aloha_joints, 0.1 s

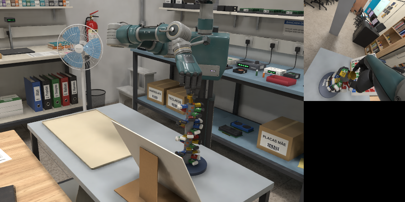R joints 106 35 -91 100 82 -66 38, 573 5 1135, 0 0 -100, 85 52 0, 15, tips 14 26 124, 15 68 125, 7 44 69, -10 42 62, -22 41 56. Torso joints 709. Base. Camera 1581 106 1457, -92 -22 -33, -24 97 2
[1.855, 0.604, -1.580, 1.741, 1.439, -1.151, 0.661, 0.16, 0.014, 0.026, 0.124, 0.015, 0.068, 0.125, 0.007, 0.044, 0.069, -0.010, 0.042, 0.062, -0.022, 0.041, 0.056, 0.709, 0.000, 0.000, 0.000]

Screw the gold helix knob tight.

[1.855, 0.603, -1.581, 1.741, 1.439, -1.151, 0.661, 0.20, 0.009, 0.024, 0.124, 0.020, 0.070, 0.125, 0.007, 0.044, 0.068, -0.010, 0.042, 0.061, -0.021, 0.041, 0.055, 0.709, 0.000, 0.000, 0.000]
